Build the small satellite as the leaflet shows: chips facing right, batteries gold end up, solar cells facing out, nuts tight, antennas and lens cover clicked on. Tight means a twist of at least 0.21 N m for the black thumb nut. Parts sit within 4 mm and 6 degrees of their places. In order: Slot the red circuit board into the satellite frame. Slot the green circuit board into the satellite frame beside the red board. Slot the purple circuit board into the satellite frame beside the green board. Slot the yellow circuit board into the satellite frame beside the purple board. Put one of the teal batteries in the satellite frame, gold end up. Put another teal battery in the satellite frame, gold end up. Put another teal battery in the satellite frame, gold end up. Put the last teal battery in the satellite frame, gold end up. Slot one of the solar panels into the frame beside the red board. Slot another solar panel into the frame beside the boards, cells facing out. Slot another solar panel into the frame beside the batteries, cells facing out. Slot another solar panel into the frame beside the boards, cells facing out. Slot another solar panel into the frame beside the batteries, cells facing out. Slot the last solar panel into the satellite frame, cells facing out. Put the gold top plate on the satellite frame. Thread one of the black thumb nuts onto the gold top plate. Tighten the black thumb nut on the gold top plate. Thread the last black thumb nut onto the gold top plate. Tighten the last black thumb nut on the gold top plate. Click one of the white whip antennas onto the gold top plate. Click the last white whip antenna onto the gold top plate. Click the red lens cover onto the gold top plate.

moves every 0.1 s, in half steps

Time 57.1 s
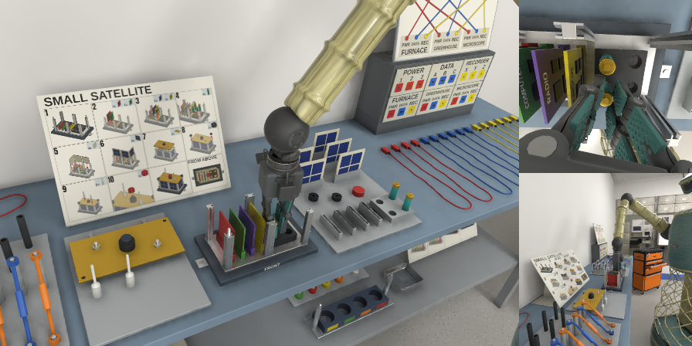C535 R520661429502600501597498523014e589508453

hold
hold
R502502499500500500510
R502502499500500500505
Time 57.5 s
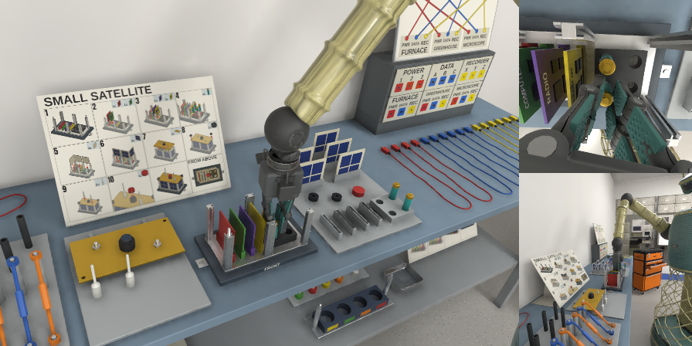C535 R520661429502600500597498523017e589508453

hold
hold
R500496500
R500472500
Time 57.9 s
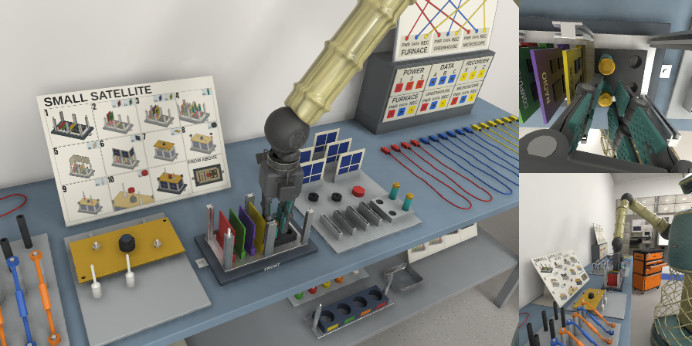C535 R520660429502600500597498523019e589508453

R500446500
R509432504e546464509
R524434511e557464516
R551454532500502500500e568466521
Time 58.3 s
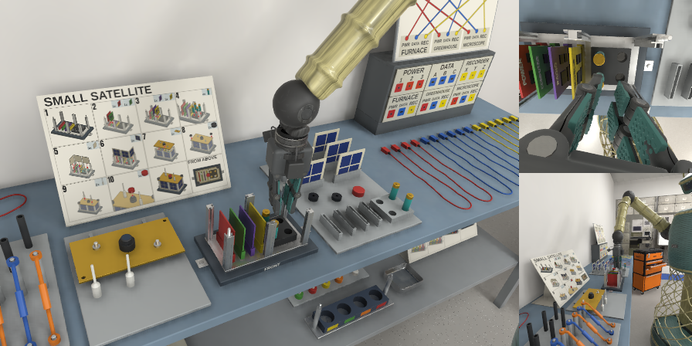C535 R524646431501600501597499523019e599501455

R578478548500504500511e575472528
R588492553500506500500e577478532
R591498554500506500500e578482529
R591500554500506500500e579484528
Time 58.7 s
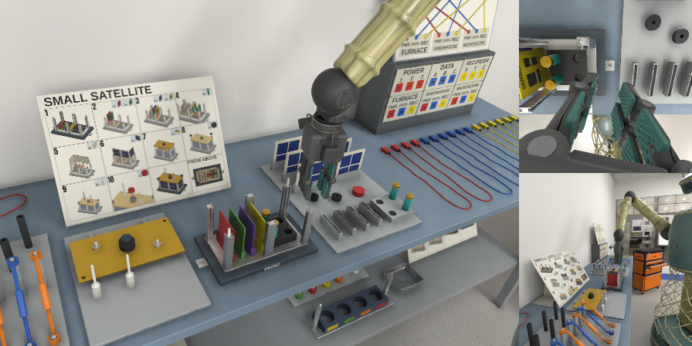C535 R544645442501600500598499519030e616495461

R591500554500506500500e579486528
R591500554502506499500e580488525
R591500554502504499500
R591498554501504497500
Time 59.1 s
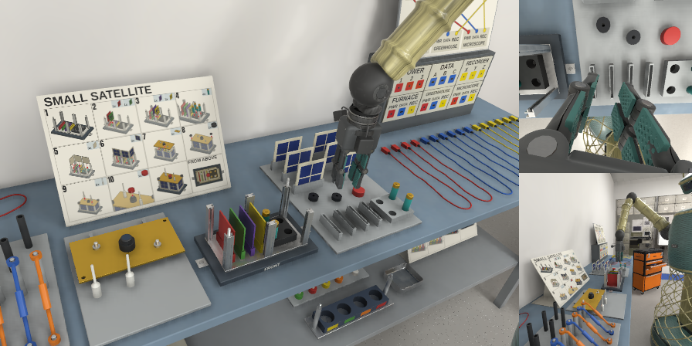C535 R561645453500600500599500516030e635493467

R591498554501506497500e588496520
R591500554500506500500e594500518
R591500554500506500500e593500512
R591502554502506499500e589502510
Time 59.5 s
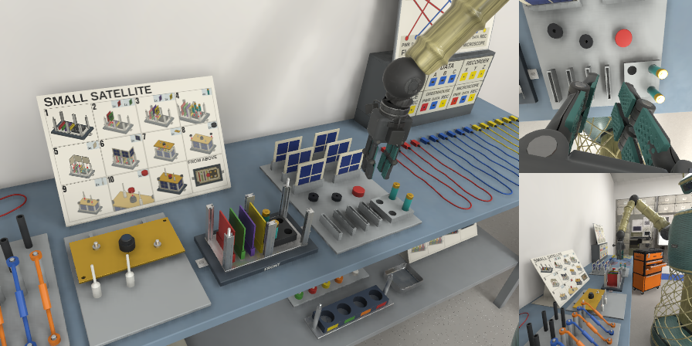C535 R584645466499600499599501511030e656493471

R587504551502506499500e585504507
R583516549501504497500e574508508
R576526544501504497500e553514509
R552538533e519514512
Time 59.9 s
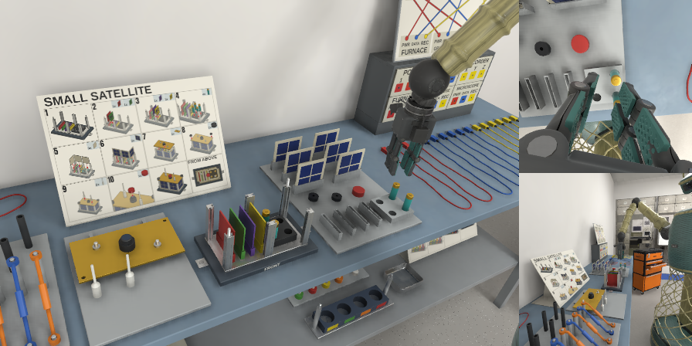C535 R602649476499600499600501508030e674495473

R529542520502502499500e489514512
R513528509e481508507
Re489500502
hold
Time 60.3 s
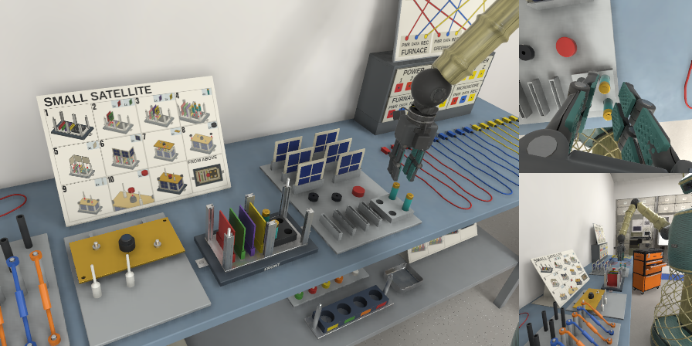C535 R604654477500600500600500507030e673497475

hold
R497522499
R497542499502500499500e456516513
R497546499e455518515
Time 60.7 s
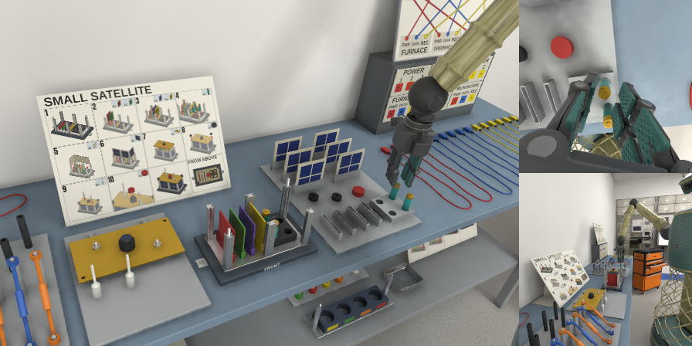C535 R604660477500600500600500507030e668499477

R498536497e463516512
R501518497
hold
R499500498
